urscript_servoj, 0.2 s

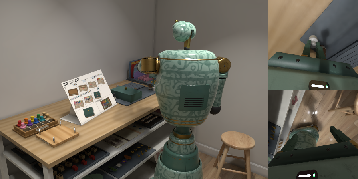R joints 1 -1 -4 101 38 -117 43, 351 -216 691, 0 0 -100, 0 -100 0, 110. L joints 80 5 -76 44 102 -105 57, 609 83 898, 0 0 -100, 25 97 0, 17. Torso joints 336. Base. Camera -1452 510 1573, 94 -11 -32, -11 -99 2
servoj([0.0247, -0.0152, -0.0687, 1.7556, 0.6640, -2.0455, 0.7517]) # right
rq_move(0) # right
servoj([1.4011, 0.0808, -1.3225, 0.7739, 1.7829, -1.8310, 0.9864]) # left
rq_move(215) # left
set_torso([0.336])
set_base([0.000, 0.000, 0.0000])

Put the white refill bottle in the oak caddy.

servoj([1.4226, 0.1208, -1.3154, 0.8551, 1.8262, -1.8903, 1.0501]) # left
rq_move(255) # left
